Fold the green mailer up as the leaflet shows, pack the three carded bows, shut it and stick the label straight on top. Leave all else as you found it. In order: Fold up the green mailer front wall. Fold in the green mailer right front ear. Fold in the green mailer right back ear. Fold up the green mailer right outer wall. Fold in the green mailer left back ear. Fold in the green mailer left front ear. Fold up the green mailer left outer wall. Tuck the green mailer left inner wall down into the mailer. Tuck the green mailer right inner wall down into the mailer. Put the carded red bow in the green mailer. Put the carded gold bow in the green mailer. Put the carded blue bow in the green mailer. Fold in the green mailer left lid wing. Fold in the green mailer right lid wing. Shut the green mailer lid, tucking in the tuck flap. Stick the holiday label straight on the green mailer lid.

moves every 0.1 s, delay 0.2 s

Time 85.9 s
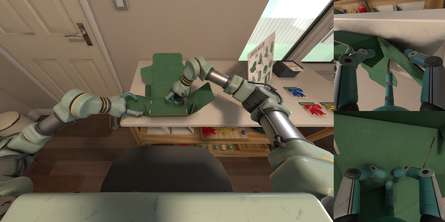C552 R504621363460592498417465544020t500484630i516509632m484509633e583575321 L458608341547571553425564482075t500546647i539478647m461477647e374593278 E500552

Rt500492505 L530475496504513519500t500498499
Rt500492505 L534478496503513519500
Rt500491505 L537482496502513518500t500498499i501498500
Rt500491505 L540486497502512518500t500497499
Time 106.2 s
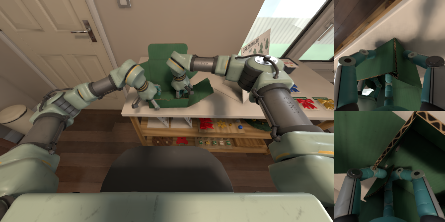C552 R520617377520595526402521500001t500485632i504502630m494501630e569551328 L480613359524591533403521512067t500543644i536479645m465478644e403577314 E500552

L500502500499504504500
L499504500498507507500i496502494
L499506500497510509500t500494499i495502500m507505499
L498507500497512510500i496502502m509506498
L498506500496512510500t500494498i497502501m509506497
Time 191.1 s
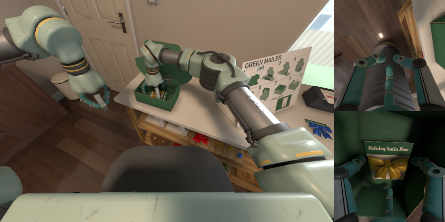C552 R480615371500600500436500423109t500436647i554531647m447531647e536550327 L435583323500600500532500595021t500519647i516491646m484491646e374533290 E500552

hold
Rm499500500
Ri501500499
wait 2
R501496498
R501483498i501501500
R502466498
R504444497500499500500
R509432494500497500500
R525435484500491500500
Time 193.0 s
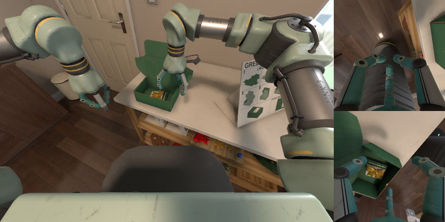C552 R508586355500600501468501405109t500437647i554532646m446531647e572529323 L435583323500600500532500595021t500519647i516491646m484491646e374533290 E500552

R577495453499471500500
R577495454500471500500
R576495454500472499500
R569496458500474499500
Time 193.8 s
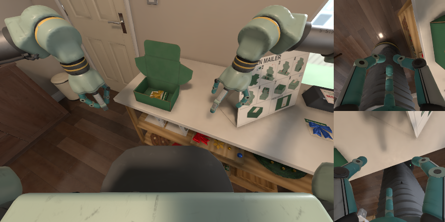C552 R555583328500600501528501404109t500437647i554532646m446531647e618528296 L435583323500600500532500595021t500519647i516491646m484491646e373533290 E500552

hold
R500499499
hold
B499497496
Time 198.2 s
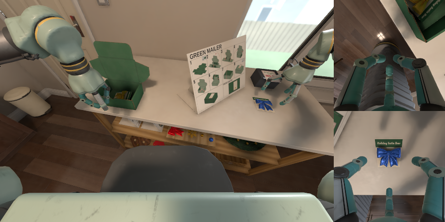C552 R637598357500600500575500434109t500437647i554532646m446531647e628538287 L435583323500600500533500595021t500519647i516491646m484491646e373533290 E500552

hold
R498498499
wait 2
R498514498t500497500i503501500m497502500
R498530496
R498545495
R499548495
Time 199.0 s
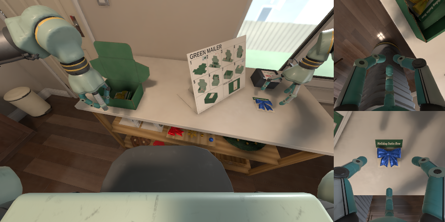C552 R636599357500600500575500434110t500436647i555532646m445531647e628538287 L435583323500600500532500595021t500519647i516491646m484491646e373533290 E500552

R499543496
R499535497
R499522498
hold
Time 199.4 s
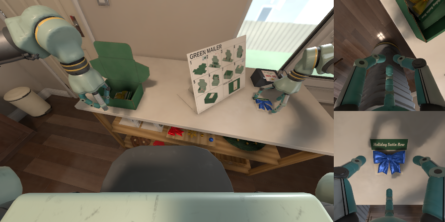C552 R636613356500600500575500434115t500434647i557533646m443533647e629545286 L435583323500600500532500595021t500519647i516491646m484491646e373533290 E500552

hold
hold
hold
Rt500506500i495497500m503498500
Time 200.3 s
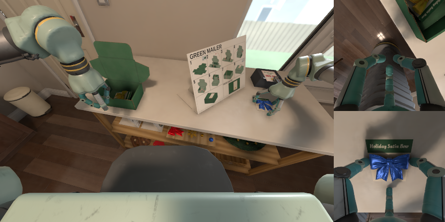C552 R636619356500600500575500434096t500445647i549529646m451528647e629548286 L435583323500600500532500595021t500519647i516491646m484491646e373533290 E500552

Rt500497500i500498500m501500500
Rt500508500i492495499m503498499
R499499499t500513500i487492499m507496499
Rt500512499i486492498m510494498
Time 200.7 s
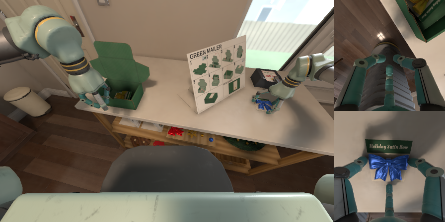C552 R636619356500600500575500434093t500438647i548528647m460523647e630548286 L435583323500600500532500595021t500519647i516491646m484491646e373533290 E500552

Rt500512499i488490498m509495498
Ri489488498m506497499
Rm504498500
Ri490487499
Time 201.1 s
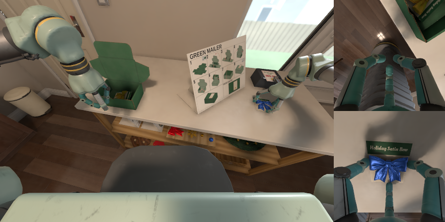C552 R636619356500600500575500434080t500445646i542528646m467519645e629548286 L435583323500600500532500595021t500519647i516491646m484491646e373533290 E500552

hold
hold
Ri491486498m503500500
hold
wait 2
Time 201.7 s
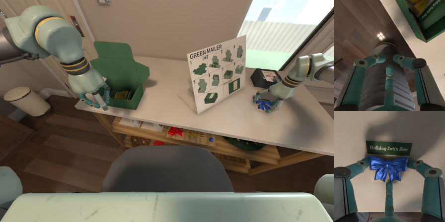C552 R636619356500600500575500434079t500445646i542527647m468518645e629548286 L435583323500600500532500595021t500519647i516491646m484491646e373533290 E500552

R500485499t500511500i491485498m502501500
R499469499
R499447499i490486498m502498499e497472501
R495433498500501500500e496467499
R483429493500503500500e498466494
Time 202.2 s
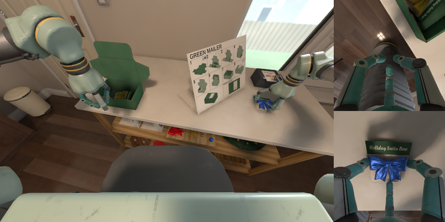C552 R636616356500600500575500434079t500444646i543526647m469519645e629546286 L435583323500600500532500595021t500519647i516491646m484491646e373533290 E500552

R467435486500506500500i490486498m500500501e501470489
R448453479500509500500
R435470474499512500500
R427483471499513500500i490487498m501499499
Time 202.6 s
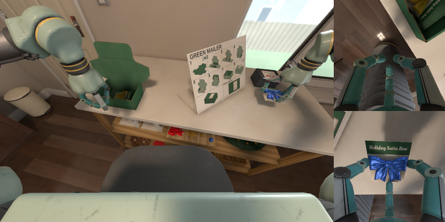C552 R632596355500600501573500432078t500444647i543526647m470518645e630536283 L435583323500600500533500595021t500519647i516491646m484491646e373533290 E500552

R424488469499514500500
R423491469500514501500i490486498m500500499
R422491469500514501500
R422491468500514501500
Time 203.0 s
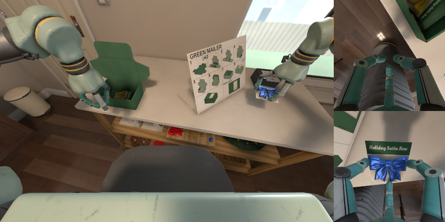C552 R611588346501600500563500423078t500444647i543526647m470518645e632533278 L435583323500600500532500595021t500519647i516491646m484491646e373533290 E500552

R422491468499514501500
R422492469499513501500
R424492469499513501500
R431493472500512501500
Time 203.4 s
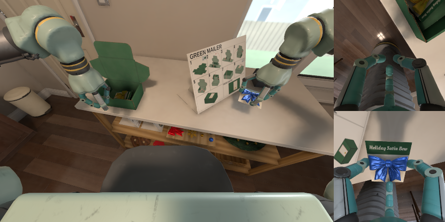C552 R587585336501600501551500414078t500444647i543526647m470518645e630532281 L435583323500600500532500595021t500519647i516491646m484491646e373533290 E500552

R441494475500511501500
R461496483m501501501
R479497490499504501500
Rm501499500
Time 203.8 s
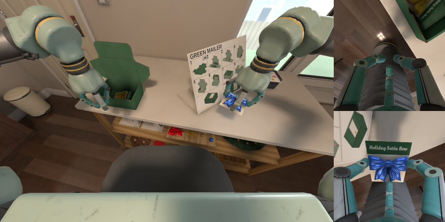C552 R564583327501600501539500408078t500444647i543526647m469518645e624529290 L435583323500600500532500595021t500519647i516491646m484491646e374533290 E500552

hold
Rm500500499
hold
hold
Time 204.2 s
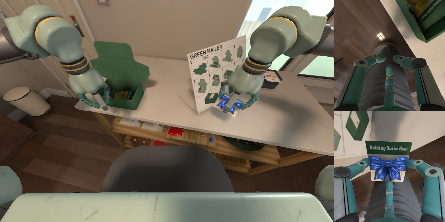C552 R559583325500600500535500406078t500444647i543526647m470518645e622529293 L435583323500600500533500595021t500519647i516491646m484491646e374533290 E500552

hold
B500505499
B500515496
B499526492
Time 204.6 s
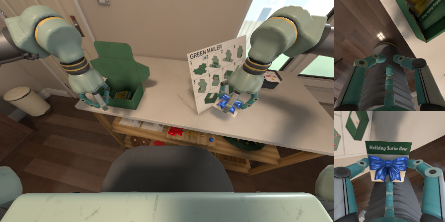C552 R559583325500600500535500406078t500444647i543526647m470518645e622529293 L435583323500600500532500595021t500519647i516491646m484491646e374533290 E500552

B499536489
B499546487
B499555485
Rm501501501 B499561483
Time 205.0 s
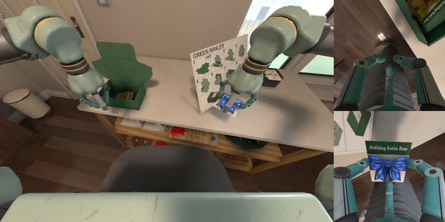C552 R558583325499600500535500406078t500444647i543526647m470518645e620529293 L434583323499600500532500595021t500519647i516491646m484491646e372533290 E500552

B499566481
B499569480
Rm501498500 B499571480
B499571480
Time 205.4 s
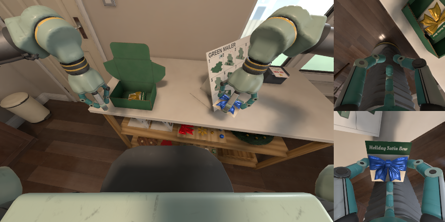C552 R559583325500600500535500406078t500444647i543526647m470519645e621529293 L435583323500600500532500595021t500519647i516491646m484491646e373533290 E500552

Rm500499500 B498570480
B498566481
R501499499 B499560483
B500553485
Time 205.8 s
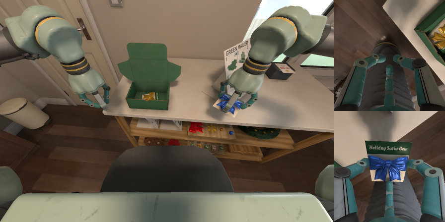C552 R559583325500600500535500406078t500444647i543526647m470518645e622529293 L435583323500600500532500595021t500519647i516491646m484491646e374533290 E500552

B499545487
Rm501501500 B499536489
B499526493
B500515496
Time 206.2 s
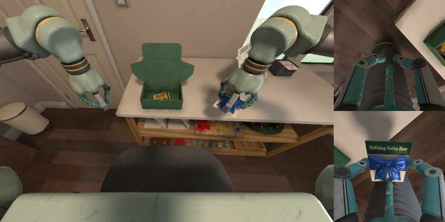C552 R560583325500600500535500406078t500444647i543526647m470518645e623529292 L435583323500600500533500595021t500519647i516491646m484491646e375533291 E500552

hold
hold
hold
hold
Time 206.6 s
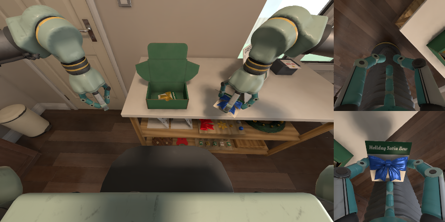C552 R560583325500600500535500406078t500444647i543526647m470519646e623529292 L436583323500600500533500595021t500519647i516491646m484491646e375533291 E500552

hold
hold
hold
hold
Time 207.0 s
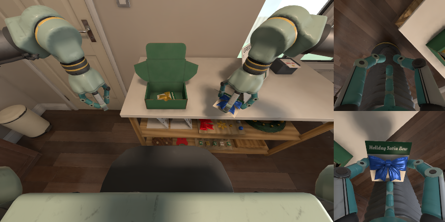C552 R559583325500600500535500406078t500444647i543526647m470519646e621529293 L435583323500600500532500595021t500519647i516491646m484491646e373533290 E500552

hold
R478501511500507500500
R455503524500513500500
R435505535500519500500
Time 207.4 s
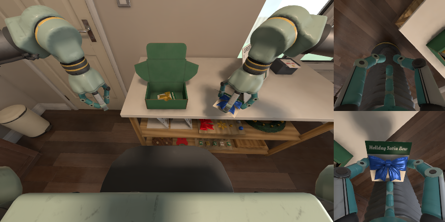C552 R559583325500600500535500406078t500444647i543526647m470519646e622529293 L435583323500600500532500595021t500519647i516491646m484491646e373533290 E500552

R428506539500521500500i491485498m502501499
R426507539500521500500
R427506538501521500500
R428506537501521500500
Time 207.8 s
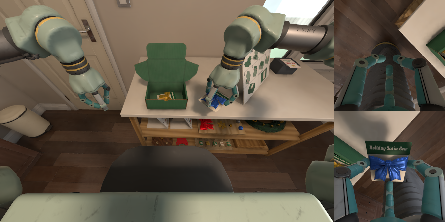C552 R543585334500600499519499402078t500444647i543526647m470519645e608528306 L435583323500600500532500595021t500519647i516491646m484491646e374533290 E500552

R428506537501521501500
R429506538501521501500
R430506538501521501500
R437505534501519500500
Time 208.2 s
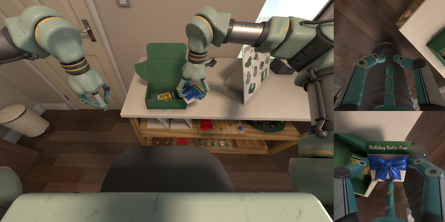C552 R520587346500600499496499400078t500444647i544525647m471519645e585530320 L435583323500600500533500595021t500519647i516491646m484491646e374533290 E500552

R448505527501516500500i489487498m500500501
R467503517501510500500
R484501509
R496499503501502501500i489488498m500497499
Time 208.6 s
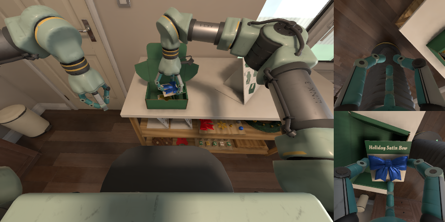C552 R498589357500600499474499403078t500444647i544525647m471519645e561532326 L435583323500600500532500595021t500519647i516491646m484491646e374533290 E500552

hold
Ri489487498m499499499
hold
Rm501501500
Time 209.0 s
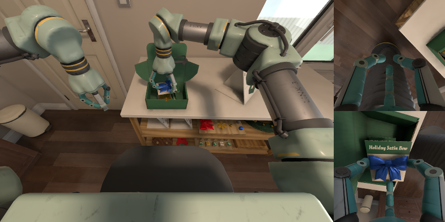C552 R494590360500600500470500405078t500444647i544526647m470518645e556532326 L435583323500600500533500595021t500519647i516491646m484491646e374532290 E500552

Rm501499500
R503499498
hold
hold
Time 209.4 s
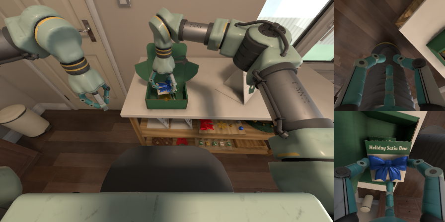C552 R494590360500600500470500405078t500444647i544526647m470518645e557532326 L435583323500600500532500595021t500519647i516491646m484491646e374533290 E500552

Rm500501500
hold
hold
R500511509m501499500
R499523518
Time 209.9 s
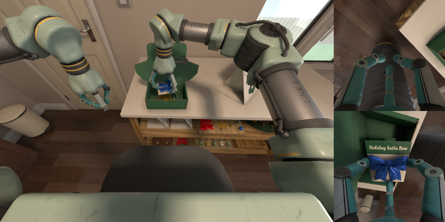C552 R494590360500600500470500405078t500444647i544526647m470518645e557532326 L435583323500600500532500595021t500519647i516491646m484491646e374533290 E500552

R499538519
R500545512m499500500
R501546504
R501540499
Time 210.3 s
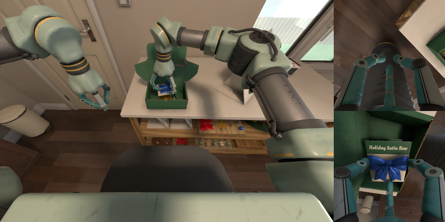C552 R494597365500600500470500405078t500444647i544526647m470518645e554536327 L435583323500600500532500595021t500519647i516491646m484491646e374533290 E500552

R501526498m501499500
R501513498
R501504499
hold
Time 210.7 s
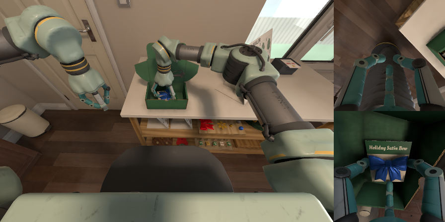C552 R494610365500600500470500405078t500444647i544526647m470518645e554545328 L435583323500600500533500595021t500519647i516491646m484491646e374533290 E500552

Rm500501500
hold
Rt500509500i490491499
Rt500503500i497496500m500499500
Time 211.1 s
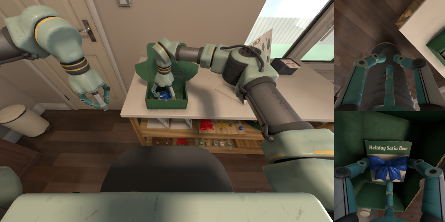C552 R494610365500600500470500405078t500444647i544526647m470518645e554546328 L435583323500600500532500595021t500519647i516491646m484491646e374533290 E500552

Rt500499500i501500500m499500500
Rt500498500i502500500m498501500
Rt500497500i503501500m497502500
Rt500496500i504501500m496502500
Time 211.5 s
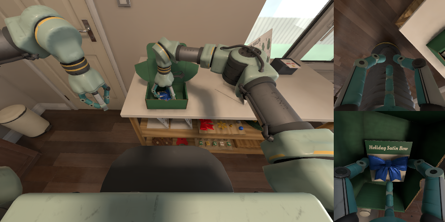C552 R494610365500600500470500405080t500443646i545527647m470518645e554546328 L435583323500600500532500595021t500519647i516491646m484491646e374533290 E500552

Rt500489500i510505500m483510501
Rm479512501
Rt500495500i506503500
Rt500502500i501500500
